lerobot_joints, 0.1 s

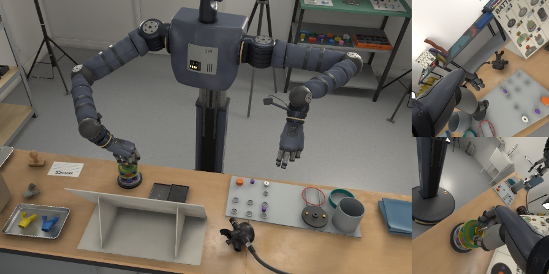R joints 61 45 -69 85 107 -81 -83, 491 -191 101, 0 0 -100, -42 91 0, 22, tips 15 28 124, 24 65 125, 6 65 125, -10 40 66, -21 39 59. L joints 88 93 -88 128 67 -60 41, 440 379 234, 0 0 -100, -100 0 0, 31, tips 15 -24 125, 24 -70 126, 6 -70 125, -10 -40 66, -21 -39 59. Torso joints 829. Base. Camera 1375 335 1112, -73 -18 -66, -26 96 3
{"right_j1.pos": 61.0, "right_j2.pos": 45.3, "right_j3.pos": -69.2, "right_j4.pos": 84.8, "right_j5.pos": 107.0, "right_j6.pos": -81.4, "right_j7.pos": -82.6, "right_grip.pos": 23, "right_thumb_x.pos": 15.3, "right_thumb_y.pos": 28.2, "right_thumb_z.pos": 124.3, "right_index_x.pos": 23.7, "right_index_y.pos": 65.1, "right_index_z.pos": 125.2, "right_middle_x.pos": 5.8, "right_middle_y.pos": 65.1, "right_middle_z.pos": 124.8, "right_ring_x.pos": -9.7, "right_ring_y.pos": 40.0, "right_ring_z.pos": 66.1, "right_little_x.pos": -21.0, "right_little_y.pos": 39.1, "right_little_z.pos": 59.3, "left_j1.pos": 87.8, "left_j2.pos": 93.5, "left_j3.pos": -87.9, "left_j4.pos": 128.4, "left_j5.pos": 66.7, "left_j6.pos": -60.2, "left_j7.pos": 41.0, "left_grip.pos": 32, "left_thumb_x.pos": 15.4, "left_thumb_y.pos": -24.1, "left_thumb_z.pos": 124.7, "left_index_x.pos": 24.0, "left_index_y.pos": -69.8, "left_index_z.pos": 125.7, "left_middle_x.pos": 6.3, "left_middle_y.pos": -70.0, "left_middle_z.pos": 125.2, "left_ring_x.pos": -10.2, "left_ring_y.pos": -40.0, "left_ring_z.pos": 66.1, "left_little_x.pos": -21.1, "left_little_y.pos": -38.7, "left_little_z.pos": 59.3, "t1.pos": 828.8, "forward.pos": 0.0, "left.pos": 0.0, "turn_left.pos": 0.0}

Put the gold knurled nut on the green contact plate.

{"right_j1.pos": 61.0, "right_j2.pos": 45.4, "right_j3.pos": -69.2, "right_j4.pos": 84.9, "right_j5.pos": 106.9, "right_j6.pos": -81.3, "right_j7.pos": -82.5, "right_grip.pos": 18, "right_thumb_x.pos": 15.2, "right_thumb_y.pos": 30.0, "right_thumb_z.pos": 124.3, "right_index_x.pos": 23.7, "right_index_y.pos": 61.1, "right_index_z.pos": 125.2, "right_middle_x.pos": 5.8, "right_middle_y.pos": 61.1, "right_middle_z.pos": 124.8, "right_ring_x.pos": -9.7, "right_ring_y.pos": 40.1, "right_ring_z.pos": 65.6, "right_little_x.pos": -21.6, "right_little_y.pos": 39.2, "right_little_z.pos": 58.9, "left_j1.pos": 87.8, "left_j2.pos": 93.5, "left_j3.pos": -87.9, "left_j4.pos": 128.5, "left_j5.pos": 66.6, "left_j6.pos": -60.2, "left_j7.pos": 41.1, "left_grip.pos": 32, "left_thumb_x.pos": 15.4, "left_thumb_y.pos": -24.1, "left_thumb_z.pos": 124.7, "left_index_x.pos": 23.9, "left_index_y.pos": -69.9, "left_index_z.pos": 125.6, "left_middle_x.pos": 6.2, "left_middle_y.pos": -70.0, "left_middle_z.pos": 125.2, "left_ring_x.pos": -9.8, "left_ring_y.pos": -40.7, "left_ring_z.pos": 66.5, "left_little_x.pos": -20.8, "left_little_y.pos": -38.7, "left_little_z.pos": 59.3, "t1.pos": 828.8, "forward.pos": 0.0, "left.pos": 0.0, "turn_left.pos": 0.0}
